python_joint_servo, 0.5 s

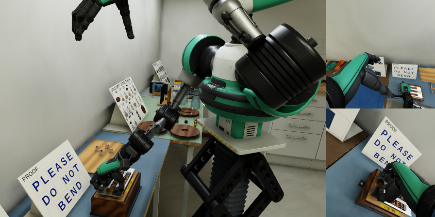R joints 26 10 -56 95 -12 -96 81, 436 -21 84, 0 0 -100, 87 -49 0, 18, tips 9 23 108, 17 68 108, 6 44 74, -10 40 66, -21 39 60. L joints 103 43 -56 105 83 -95 68, 450 82 597, 0 -35 -94, -100 0 0, 96, tips 15 12 123, 21 -106 124, 4 -106 125, -13 -107 122, -28 -104 102. Torso joints 346. Base. Camera 524 678 611, -34 -89 -31, -94 34 6
right.servo_j([0.447, 0.179, -0.977, 1.662, -0.205, -1.678, 1.420])
right.gripper.move(0.018)
right.move_thumb(0.009, 0.023, 0.108)
right.move_index(0.017, 0.068, 0.108)
right.move_middle(0.006, 0.044, 0.074)
right.move_ring(-0.010, 0.040, 0.066)
right.move_little(-0.021, 0.039, 0.060)
left.servo_j([1.791, 0.745, -0.973, 1.834, 1.446, -1.659, 1.186])
left.gripper.move(0.096)
left.move_thumb(0.015, 0.012, 0.123)
left.move_index(0.021, -0.106, 0.124)
left.move_middle(0.004, -0.106, 0.125)
left.move_ring(-0.013, -0.107, 0.122)
left.move_little(-0.028, -0.104, 0.102)
torso.move(0.346)
base.move(0.000, 0.000, 0.000)

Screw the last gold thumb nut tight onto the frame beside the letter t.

right.servo_j([0.419, 0.293, -1.001, 1.786, -0.147, -1.560, 1.287])
right.gripper.move(0.014)
right.move_thumb(0.021, 0.027, 0.105)
left.servo_j([1.793, 0.744, -0.972, 1.836, 1.447, -1.661, 1.189])
base.move(0.001, 0.001, 0.001)
